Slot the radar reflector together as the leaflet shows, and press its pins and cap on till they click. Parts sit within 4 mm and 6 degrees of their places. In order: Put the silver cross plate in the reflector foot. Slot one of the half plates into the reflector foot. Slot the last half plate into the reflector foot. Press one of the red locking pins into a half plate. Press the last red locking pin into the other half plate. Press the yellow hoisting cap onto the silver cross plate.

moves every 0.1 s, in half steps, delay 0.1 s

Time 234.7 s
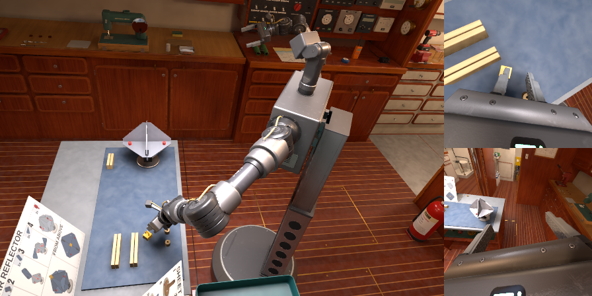C540 R549653660407535489477466591110e656673666 L459784446455585527552500585035e510681386

L498500500500490500500
L498500500500482500500
L496500498500474500500
L496500496500466498500
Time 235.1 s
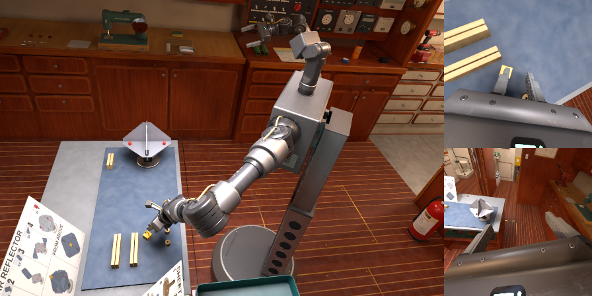C540 R549653660407535489477466591110e656673666 L458784446454585524546500589035e509681386

L496500494500462500500
L496500494500460500500
L496500494500462500500e475502523
L496498496500460500500
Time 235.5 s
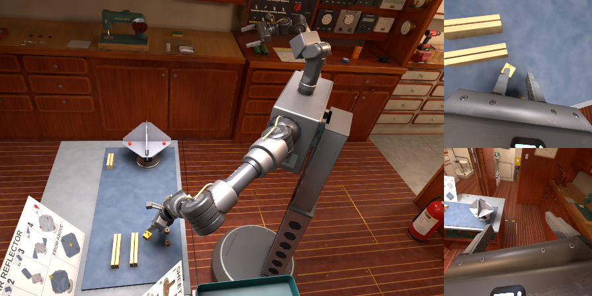C540 R549653660407535489477466591110e656673666 L458785445450586511522500598035e507683389

L496498496498460500500
L498500494498460500500
L496500494500460500500
L496500494500460500500
